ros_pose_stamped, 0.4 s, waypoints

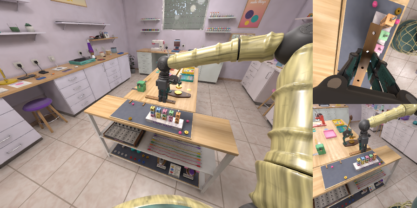R 720 -190 187, 0 0 -100, -84 54 0, 25. Base. Head -12 36. Camera 136 -19 579, 79 -17 -59, -21 -98 0
pose: {position: {x: 0.7196, y: -0.1902, z: 0.1865}, orientation: {x: -0.480, y: 0.877, z: 0.000, w: 0.002}}
gripper: {position: 0.0253}
base: {forward: 0.0000, left: 0.0000, turn_left: 0.000}
head: {pan: -0.209, tilt: 0.627}

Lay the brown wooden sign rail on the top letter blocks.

pose: {position: {x: 0.6759, y: -0.2239, z: 0.1878}, orientation: {x: -0.476, y: 0.879, z: 0.000, w: -0.004}}
gripper: {position: 0.0004}
base: {forward: 0.0003, left: 0.0000, turn_left: 0.000}
head: {pan: -0.203, tilt: 0.627}
